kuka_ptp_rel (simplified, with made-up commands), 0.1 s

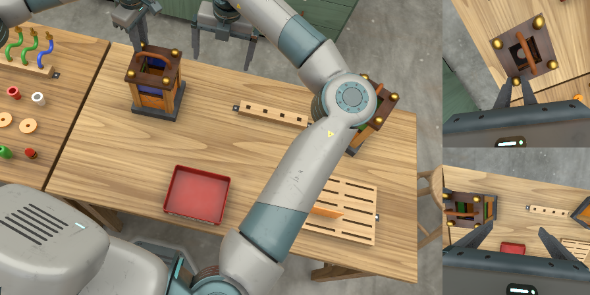R joints 106 25 -90 82 -77 98 -122, 665 -123 296, 0 0 -100, 0 -100 0, 128. L joints 102 22 -99 73 102 -89 -55, 717 131 210, 0 0 -100, -97 26 0, 24. Torso joints 699. Base. Camera 74 -196 1053, 41 2 -91, 22 -97 8

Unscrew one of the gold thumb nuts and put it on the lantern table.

L: PTP_REL {A1 0.67, A2 -0.11, A3 -1.18, A4 0.00, A5 0.87, A6 0.71, A7 11.82}
L: GRIP(0.0)
